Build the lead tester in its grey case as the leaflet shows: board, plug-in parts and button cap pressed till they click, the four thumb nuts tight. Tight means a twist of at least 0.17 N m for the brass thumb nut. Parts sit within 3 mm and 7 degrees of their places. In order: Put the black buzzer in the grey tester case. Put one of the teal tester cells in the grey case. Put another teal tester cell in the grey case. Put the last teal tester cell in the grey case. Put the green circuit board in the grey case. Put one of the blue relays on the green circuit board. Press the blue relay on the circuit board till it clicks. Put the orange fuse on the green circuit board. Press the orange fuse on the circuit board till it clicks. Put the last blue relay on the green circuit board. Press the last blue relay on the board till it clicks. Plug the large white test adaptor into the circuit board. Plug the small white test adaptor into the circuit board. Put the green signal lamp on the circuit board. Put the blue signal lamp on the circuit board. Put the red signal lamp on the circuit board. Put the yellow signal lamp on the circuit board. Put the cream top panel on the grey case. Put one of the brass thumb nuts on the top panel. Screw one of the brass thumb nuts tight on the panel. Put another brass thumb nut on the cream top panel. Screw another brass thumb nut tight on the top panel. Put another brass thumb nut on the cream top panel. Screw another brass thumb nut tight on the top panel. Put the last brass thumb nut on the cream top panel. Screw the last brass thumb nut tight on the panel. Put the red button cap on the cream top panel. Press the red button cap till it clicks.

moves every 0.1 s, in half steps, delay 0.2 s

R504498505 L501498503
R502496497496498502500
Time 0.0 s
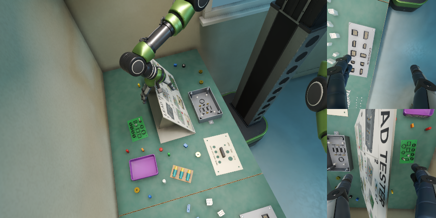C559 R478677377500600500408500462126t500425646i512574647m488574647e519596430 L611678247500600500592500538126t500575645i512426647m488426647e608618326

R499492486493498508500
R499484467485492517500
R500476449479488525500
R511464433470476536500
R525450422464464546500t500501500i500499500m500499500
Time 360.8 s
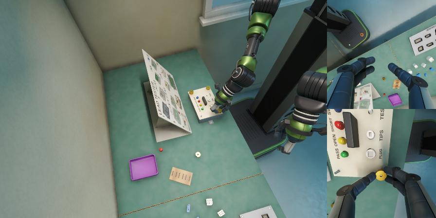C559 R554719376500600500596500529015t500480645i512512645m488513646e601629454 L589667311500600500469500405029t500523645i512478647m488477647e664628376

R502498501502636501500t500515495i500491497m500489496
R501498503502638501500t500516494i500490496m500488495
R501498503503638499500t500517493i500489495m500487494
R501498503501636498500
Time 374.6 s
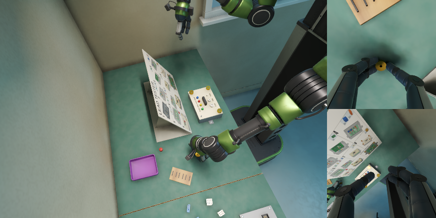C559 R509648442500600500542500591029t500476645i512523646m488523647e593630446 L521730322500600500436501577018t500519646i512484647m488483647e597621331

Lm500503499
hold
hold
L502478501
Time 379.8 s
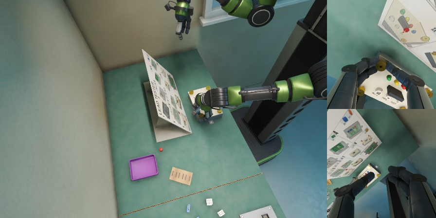C559 R509648442500600500542500591029t500476645i512523646m488523647e593630446 L530718370500600499442501582015t500517645i512486647m488485646e618628347

L501498498503642499500
L501498498501642498500
L501498498501642498500
L499498497501642498500
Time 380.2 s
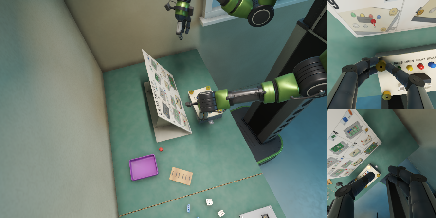C559 R510648442500600500542500591029t500476645i512523646m488523647e593630446 L530718370499600499521501598015t500517645i512486646m488485646e602624347

L499498497499642497500
L499498497498642499500
L499496497498642499500
L499496497498642499500
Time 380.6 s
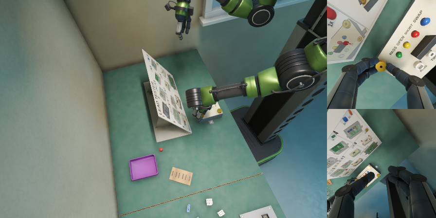C559 R510648442500600500542500591029t500476645i512523646m488523647e593630446 L530718370499600500587501550015t500517645i512486646m488485646e587617352

L498496499498642499500
L500498500498642499500
L500498500498644499500
L500498500497644501500
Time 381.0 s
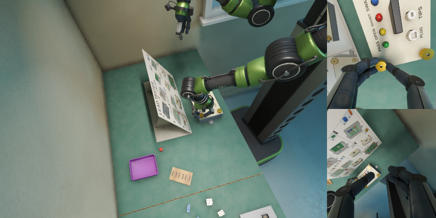C559 R509648442500600500542500591029t500476645i512523646m488523647e593630446 L530718369499600501595501469015t500517645i512486646m488485646e583613358

L500498500499642502500
L499498502499642502500
L499498502499642502500
L501498503499644502500
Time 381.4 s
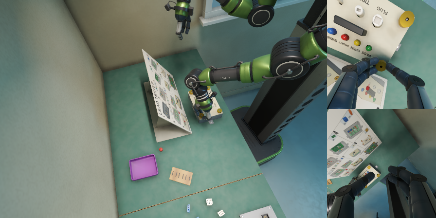C559 R509648442500600500542500591029t500476645i512523646m488523647e593630446 L530718369500600501541501409015t500517645i512486646m488485646e595620359

L502498501498642503500
L502498501500642504500
L502498501501642503500
L502498501501640503500
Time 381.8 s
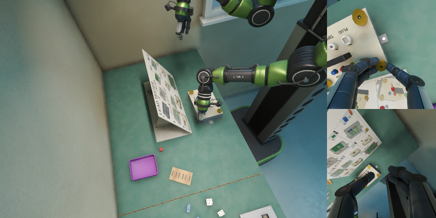C559 R509648442500600500542500591029t500476645i512523646m488523647e593630446 L530718369501600501459501409015t500517645i512486647m488485646e611626355

L502498501500622504500
L502498501500592504500t500487495i500509497m500508498
L503498499500534504500t500496498i500503499m500503499
L503498499501474503500t500501500i500499500m500499500
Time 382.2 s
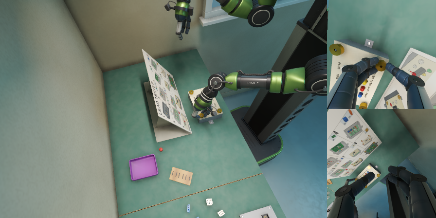C559 R509648442500600500542500591029t500476645i512523646m488523647e593630446 L530718369502600500407502464015t500517645i512486647m488485646e621629349

L504498500502418501500t500502500i500498500m500498500
L502498501500382500500t500503500i500497500m500497500
L500498500500362500500t500503500i500496500m500496500
L500498500497354501500
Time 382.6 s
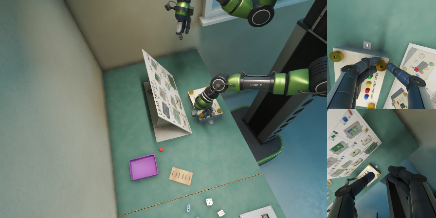C559 R510648442500600500542500591029t500476645i512523646m488523647e593630446 L530718370501600501414501449020t500521645i512484647m488484647e618628351

L500498500497354501500i500496500m500497500
L500498500498354499500t500499500
L500496500498354499500t500499500m500498500
L501496498499354497500t500500501
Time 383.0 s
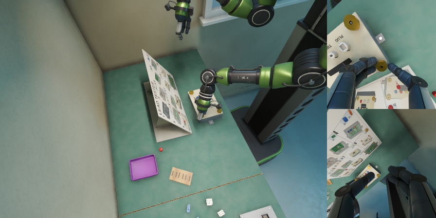C559 R509648442500600500542500591029t500476645i512523646m488523647e593630446 L530718370499600501482501402026t500523645i512480647m488480647e603623358

L503496499499354497500t500501500i500499500
L502496497501354498500
L503496499501354498500
L503496499503352499500
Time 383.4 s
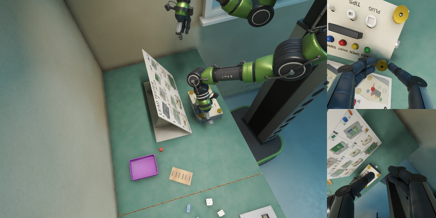C559 R509648442500600500542500591029t500476645i512523646m488523647e593630446 L530718370499600500564501423027t500523645i512478647m488478647e587615360

L503498499503352499500
L504498498503352499500
L503498499503354499500
L503498499503354499500
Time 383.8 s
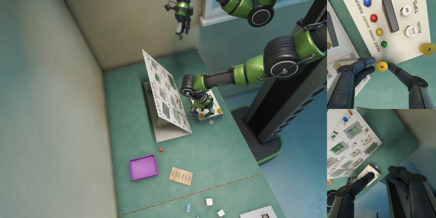C559 R509648442500600500542500591029t500476645i512523646m488523647e593630446 L530718369499600499600501499028t500523645i512478647m488478647e583614355

L503498499503354502500
L503498499503352502500
L503498499502352504500
L502498501503352502500
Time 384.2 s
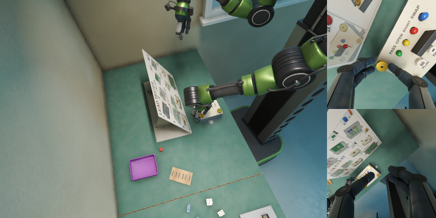C559 R509648442500600500542500591029t500476645i512523646m488523647e593630446 L530718369500600498565501576028t500523645i512478647m488478647e596621348

L502498501501354503500
L500498500501354503500
L500498500500362504500
L500498500501368505500i500502500m500501500
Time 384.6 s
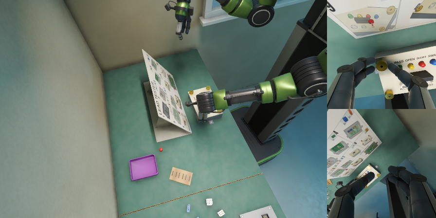C559 R510648442500600500542500591029t500476645i512523646m488523647e593630446 L530718369502600499484502599028t500523645i512478647m488478647e612627347

L500498500501384505500t500492500i500506500m500505500
L500496500500400504500t500490500
L499496502500428504500t500499501i500506500m500505500
Lt500503500i500506500m500505500
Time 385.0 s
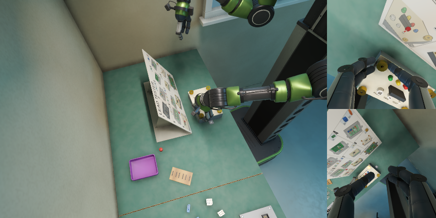C559 R510648442500600500542500591029t500476645i512523646m488523647e593630446 L530718369502600500421502561023t500521646i512481647m488480647e623629347

L501498498500484504500t500503499m500505500
Lt500492498i500503499m500502499
Lt500487497i500506497m500504498
Lt500488497m500505498
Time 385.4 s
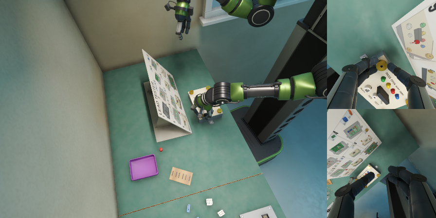C559 R509648442500600500542500591029t500476645i512523646m488523647e593630446 L530718369501600500408500540020t500522646i512485647m488485647e625629347

L503500499498516499500t500488496i500508496m500508497
L503500499498542499500t500487495i500510496m500509496
L504500498500574500500m500509496
L504498498500596500500t500485494i500511495m500510496
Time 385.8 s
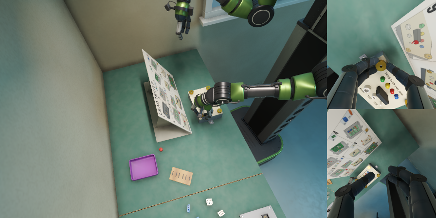C559 R509648442500600500542500591029t500476645i512523646m488523647e593630446 L530718370500600500410501544016t500518646i512485646m488485646e624629347

L501498498502612501500t500484493i500512495m500510496
L501498498502628501500t500482493i500513495m500511496
L501498498503638499500
L501498498503646499500
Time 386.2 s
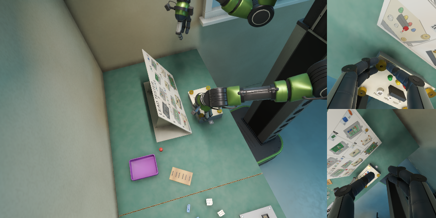C559 R509648442500600500542500591029t500476645i512523646m488523647e593630446 L530718370500600499447501585015t500518645i512486646m488486646e617628347

L499498497501648498500
L499498497501648498500
L499498497501648498500
L499498497501646498500
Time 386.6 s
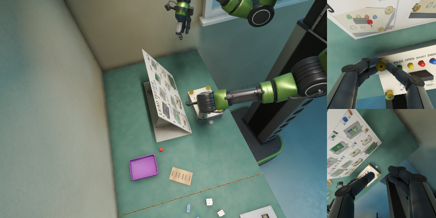C559 R510648442500600500542500591029t500476645i512523646m488523647e593630446 L530718370499600499529501596015t500518645i512486646m488486646e600623348

L498496499501646498500
L500496500498646499500
L500496500498648499500
L500498500498648499500
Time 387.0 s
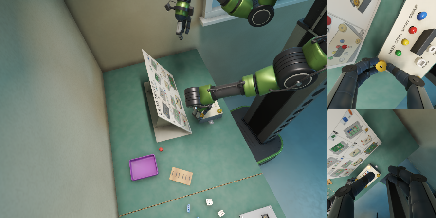C559 R510648442500600500542500591029t500476645i512523646m488523647e593630446 L530718369499600500592501540014t500518645i512486646m488486646e585615353

L500498500498648499500
L500498500498648499500
L500498500500648500500
L500498500500648500500
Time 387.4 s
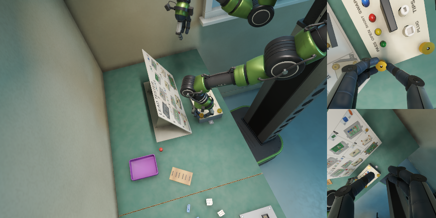C559 R509648442500600500542500591029t500476645i512523646m488523647e593630446 L530718369500600501590501456014t500518645i512486646m488486646e584614359

L502498501499648502500
L502498501499648502500
L502498501498648503500
L502498501499648502500
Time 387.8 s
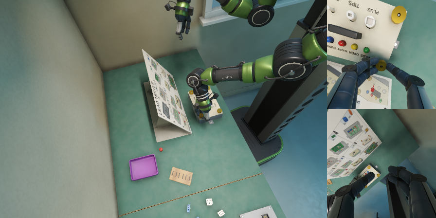C559 R509648442500600500542500591029t500476645i512523646m488523647e593630446 L530718369501600501524501403014t500518645i512486646m488486646e598621359

L502498501498648503500
L503498502499648502500
L504498500501644503500
L503498499501624503500
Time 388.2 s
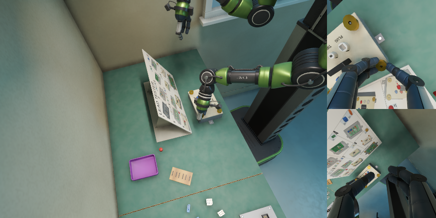C559 R509648442500600500542500591029t500476645i512523646m488523647e593630446 L530718369502600500442501419014t500518645i512486646m488486646e614627353

L503498499500592504500t500487495i500509497m500507498
L503498499500530504500t500496499i500503499m500502499
L503498499501468503500t500501500i500499500m500499500
L503498499502412501500t500502500i500498500m500498500
